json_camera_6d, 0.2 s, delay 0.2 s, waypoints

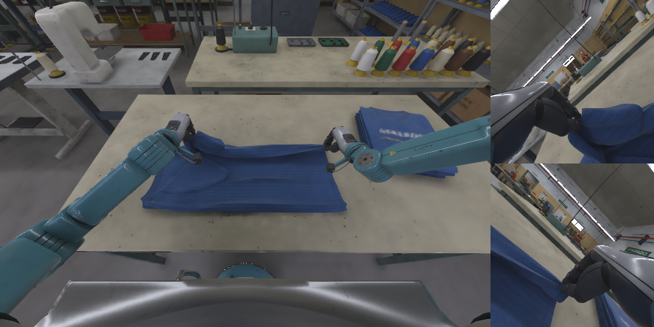R 314 -77 624, 1 11 99, 0 -99 11, 0, tips 15 35 124, 21 47 124, 5 46 124. L -186 -103 561, 0 10 100, -1 99 -10, 0, tips 13 -38 125, 22 -49 125, 2 -50 125. Base. Head 0 54. Camera 532, 0 -58 -81
{"right": {"position": [0.314, -0.077, 0.624], "rotation": [-1.000, 0.001, 0.005, -0.001, -0.994, 0.106], "gripper": 0.000, "thumb": [0.015, 0.035, 0.124], "index": [0.021, 0.047, 0.124], "middle": [0.005, 0.046, 0.124]}, "left": {"position": [-0.186, -0.103, 0.561], "rotation": [1.000, 0.007, -0.004, -0.007, 0.995, -0.100], "gripper": 0.000, "thumb": [0.013, -0.038, 0.125], "index": [0.022, -0.049, 0.125], "middle": [0.002, -0.050, 0.125]}, "base": [0.000, 0.000, 0.000], "head": [0.000, 0.948]}

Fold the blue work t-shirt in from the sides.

{"right": {"position": [0.314, -0.070, 0.624], "rotation": [-1.000, -0.003, -0.001, 0.003, -0.995, 0.098], "gripper": 0.000, "thumb": [0.018, 0.063, 0.112], "index": [0.018, 0.029, 0.115], "middle": [0.005, 0.038, 0.119]}, "left": {"position": [-0.186, -0.085, 0.564], "rotation": [1.000, 0.000, 0.001, 0.000, 0.995, -0.100], "gripper": 0.000, "thumb": [0.018, -0.068, 0.111], "index": [0.018, -0.029, 0.116], "middle": [0.005, -0.041, 0.120]}, "base": [0.001, 0.000, 0.000], "head": [-0.002, 0.948]}
